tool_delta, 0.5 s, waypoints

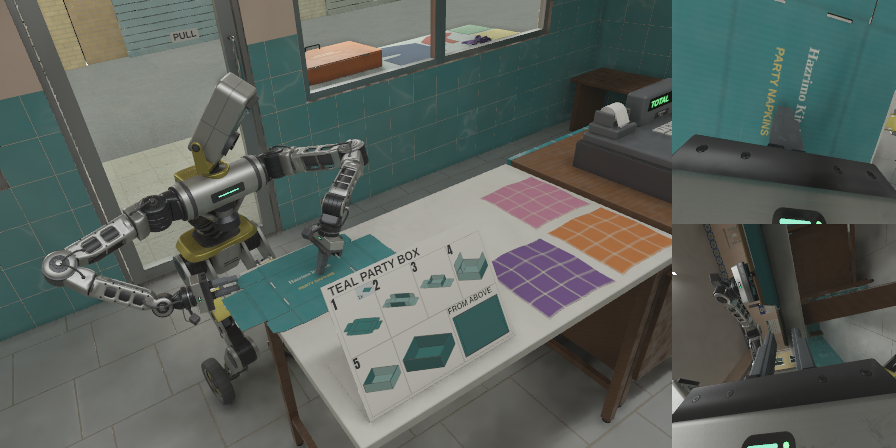R -396 891 1121, 94 0 35, 0 100 1, 23. L -137 875 1131, -29 94 -18, -52 0 85, 0. Base. Camera 1732, -6 54 84, 99 10 0

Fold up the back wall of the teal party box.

R502500510499500499495 L499500505500500500500 B500500500
